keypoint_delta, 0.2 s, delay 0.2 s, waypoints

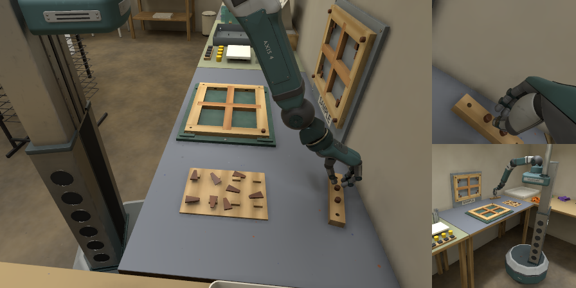R 337 505 492, 15 99 -5, 93 -16 -33, 8, tips 15 35 125, 24 58 125, 7 58 125. Base. Camera 1366, 1 62 79, 100 -1 0

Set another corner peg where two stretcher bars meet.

R511498503474499509483504507t500500500i500500501m500501500 B500500500
